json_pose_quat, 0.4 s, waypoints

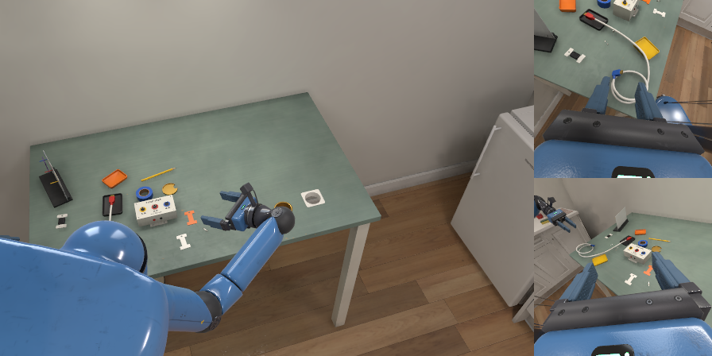R 559 -345 270, 47 82 -31, 87 -50 0, 94. L 523 262 150, 39 -66 -65, -86 -51 0, 45. Base. Camera -368 -456 1402, 68 -3 -74, -4 -100 0
{"right": {"position": [0.559, -0.345, 0.270], "rotation": [0.294, -0.700, -0.406, -0.509], "gripper": 0.094}, "left": {"position": [0.523, 0.262, 0.150], "rotation": [0.209, 0.787, -0.451, 0.365], "gripper": 0.045}, "base": [0.000, 0.000, 0.000]}

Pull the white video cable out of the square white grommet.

{"left": {"position": [0.523, 0.263, 0.153], "rotation": [0.211, 0.786, -0.452, 0.365]}}
